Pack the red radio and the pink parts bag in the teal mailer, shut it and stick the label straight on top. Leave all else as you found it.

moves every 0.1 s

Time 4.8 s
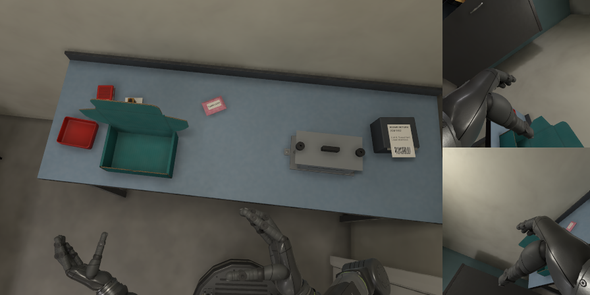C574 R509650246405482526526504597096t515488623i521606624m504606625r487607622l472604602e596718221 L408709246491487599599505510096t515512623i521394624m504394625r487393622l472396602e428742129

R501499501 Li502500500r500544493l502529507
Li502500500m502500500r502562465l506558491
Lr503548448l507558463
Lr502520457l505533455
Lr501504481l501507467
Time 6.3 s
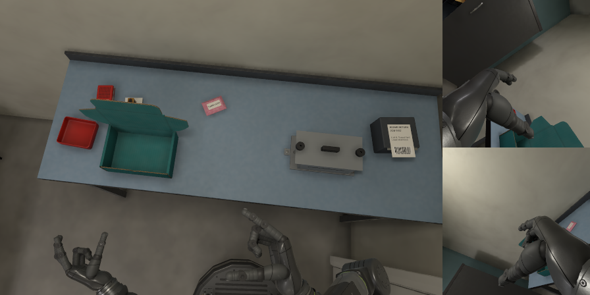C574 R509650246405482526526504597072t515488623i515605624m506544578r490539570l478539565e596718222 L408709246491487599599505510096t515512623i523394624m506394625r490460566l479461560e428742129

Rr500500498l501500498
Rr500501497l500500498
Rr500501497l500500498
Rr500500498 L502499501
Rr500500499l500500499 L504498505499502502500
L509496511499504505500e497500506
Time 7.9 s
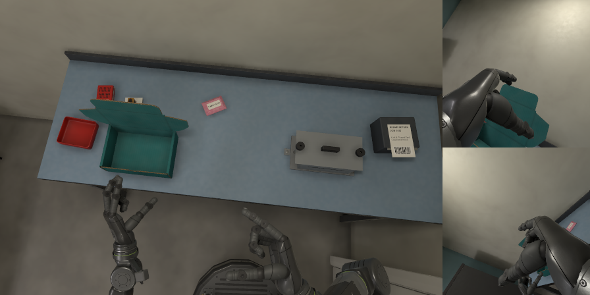C574 R509650246405482526526504596072t515488623i515605624m506544575r490540566l478539560e596718222 L447700278547508588559572462096t515512623i523394624m506394625r490460566l479461560e419741156

L551503523503521542500
L545507519505521544500
L537513515506520545500e485479536
L528517511506520545500e484475534
L516520508506519544500e484472531
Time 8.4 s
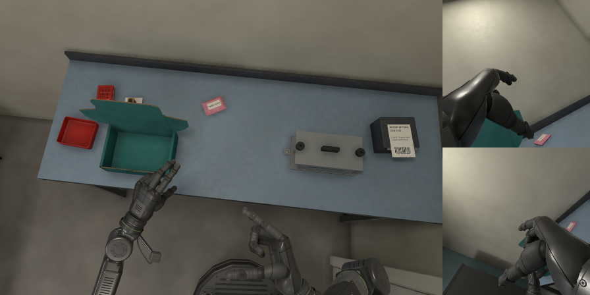C574 R509650246405482526526504596072t515488623i515605624m506544575r490540566l478539560e596718222 L469707287556543571478590463096t515512623i523394624m506394625r490460566l479461560e411731175

L504522505506519543500e486471528
L493522502505519542500
L483520500504518539500
L474517498502517536500
L469513496501516533500
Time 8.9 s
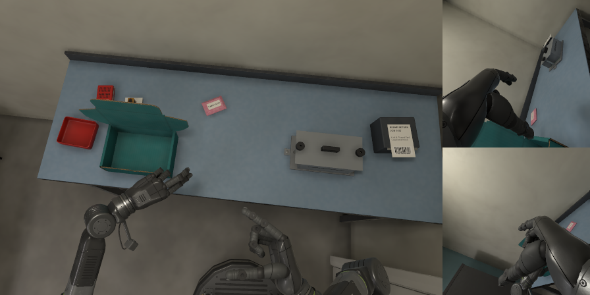C574 R509650246405482526526504596072t515488623i515605624m506544575r490540566l478539560e596718222 L463720288535572560415552488096t515512623i523394624m506394625r490460566l479461560e405717187

L464509494500514530500
L463507492499513526500e490473508
L463503490498511522500
L466500490497510519500
L471499490497508515500
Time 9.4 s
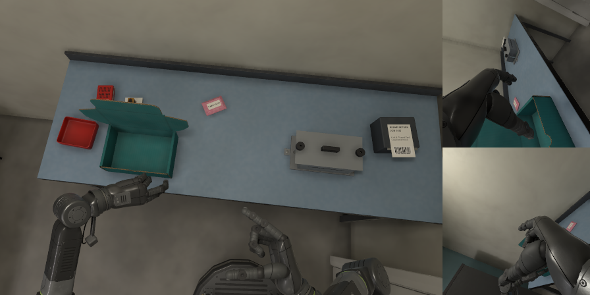C574 R509650246405482526526504597072t515488623i515605624m506544575r490540566l478539560e596718221 L443724284513583554401510509096t515512623i523394624m506394625r490460566l479461560e400704191

L475498491497507512500
L481498492497505509500
L488497495498503506500
L495497497
hold
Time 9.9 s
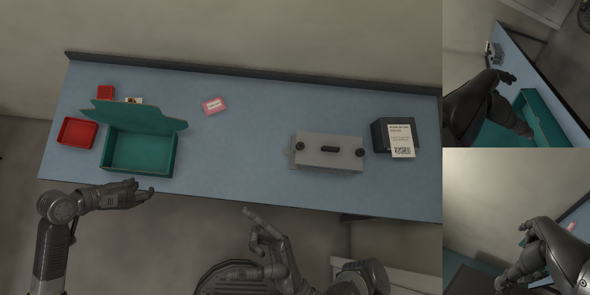C574 R509650246405482526526504597072t515488623i515605624m506544575r490540566l478539560e596718221 L433723281506587550401497517096t515512623i523394624m506394625r490460566l479461560e399700192

L501499499
hold
hold
hold
hold
L502498498
L502497498
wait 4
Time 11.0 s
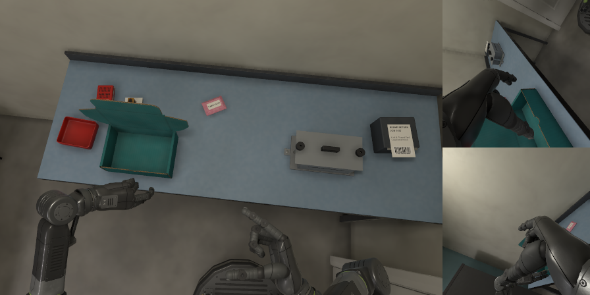C574 R509650246405482526526504597072t515488623i515605624m506544575r490540566l478539560e596718221 L433723281505587550401497516096t515512623i523394624m506394625r490460566l479461560e399700192

B502502501
B506508502
B512516505
B519524508
B525530510
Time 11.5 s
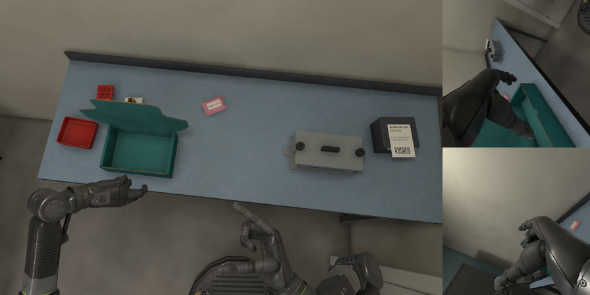C574 R503649250405481525524504597072t515488623i515605624m506544575r490540566l478539560e589718227 L426722284504586550401496515096t515512623i523394624m506394625r490460566l479461560e393700195

B529537511
B533542513
B536547515
B539550516
B541553517
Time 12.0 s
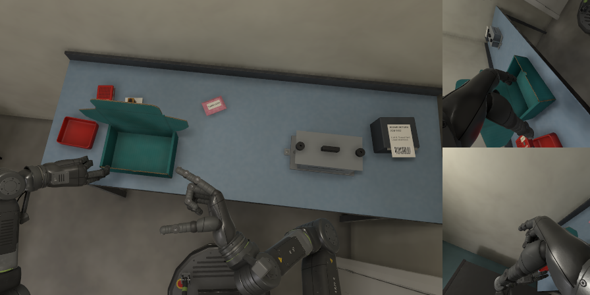C574 R474650268404482520519504598072t515488623i515605624m506544575r490540566l478539560e562718249 L396723298502587550401497510096t515512623i523394624m506394625r490460566l479461560e367700207

B542553517
B542554517
B541552517
B539550516
B536546515
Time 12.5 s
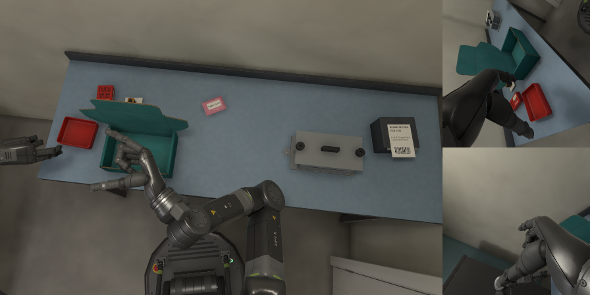C574 R437650288403482514513504599072t515488623i515605624m506544575r490540566l478539560e527718274 L358723312499587550400497504096t515512623i523394624m506394625r490460566l479461560e336700219

B532542513
B528536511
B523529509
B518522507
B512515505
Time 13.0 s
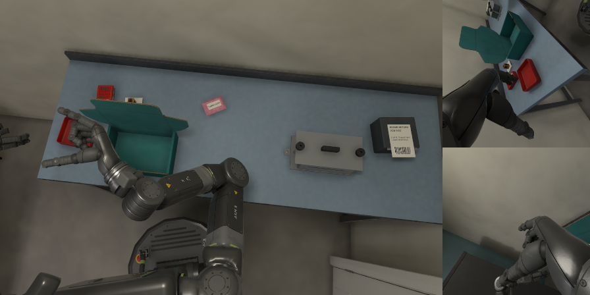C574 R415650298402482510509504599072t515488623i515605624m506544575r490540566l478539560e505718289 L334723320497587550400497500096t515512623i523394624m506394625r490460566l479461560e315700226

B506507503
hold
hold
hold
hold
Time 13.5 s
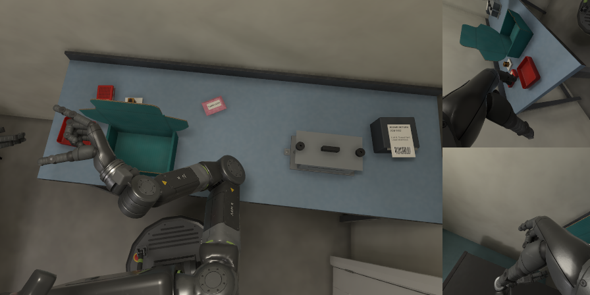C574 R412650299402482509509504600072t515488623i515605624m506544575r490540566l478539560e502718290 L332722320497587550400497499096t515512623i523394624m506394625r490460566l479461560e313700227

hold
hold
hold
hold
hold
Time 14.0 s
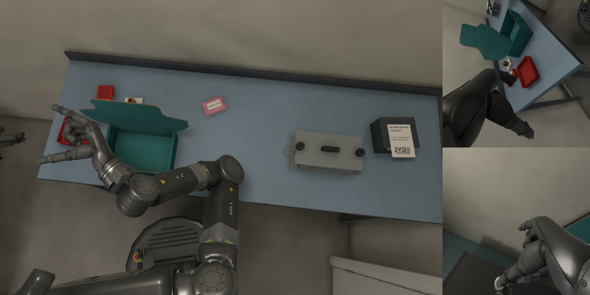C574 R411650300402482509509504600072t515488623i515605624m506544575r490540566l478539560e502718290 L331723321497587550400497499096t515512623i523394624m506394625r490460566l479461560e313700227

hold
hold
hold
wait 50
R515511518501498494500t500502501i500492502 L496511520t500498501i500505501m500502500
R529523537502496488500t500507502i500487502 L494524540t500493501i500508501m500508500
